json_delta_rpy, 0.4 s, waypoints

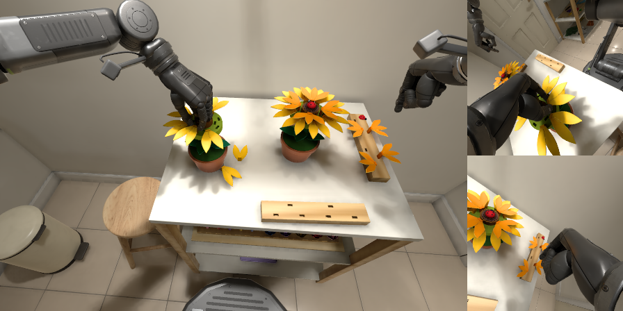R 490 -320 1048, 0 0 -100, 100 -7 0, 0, tips 21 44 80, 17 48 125, 6 43 74, -10 40 66, -22 39 60. L 463 128 990, -1 0 -100, 33 95 -1, 2, tips 15 -34 124, 16 -58 125, 6 -44 72, -10 -40 64, -21 -39 58. Base. Head 5 49. Camera 96 5 1358, 61 5 -79, 8 -100 -1

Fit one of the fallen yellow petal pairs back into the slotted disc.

{"right": {"position": {"x": -0.5, "y": 0.5, "z": 0.3}, "thumb": {"thumb_x": 0.0, "thumb_y": 0.1, "thumb_z": 0.1}, "index": {"index_x": 0.1, "index_y": -0.6, "index_z": 0.0}, "middle": {"middle_x": -0.1, "middle_y": -0.3, "middle_z": 0.1}, "ring": {"ring_x": 0.0, "ring_y": 0.0, "ring_z": -0.1}, "little": {"little_x": 0.2, "little_y": -0.4, "little_z": 0.1}}, "left": {"position": {"x": 0.0, "y": 0.0, "z": -4.0}, "grip": 0.00, "thumb": {"thumb_x": 0.4, "thumb_y": -1.7, "thumb_z": -0.6}, "index": {"index_x": 0.2, "index_y": 1.2, "index_z": -0.3}, "middle": {"middle_x": -0.1, "middle_y": 0.2, "middle_z": 0.7}, "ring": {"ring_x": -0.1, "ring_y": -0.1, "ring_z": 0.5}, "little": {"little_x": -0.3, "little_y": -0.1, "little_z": 1.7}}, "base": {"forward": -0.1, "left": -0.1, "turn_left": 0.0}, "head": {"pan": -0.3, "tilt": 0.0}}
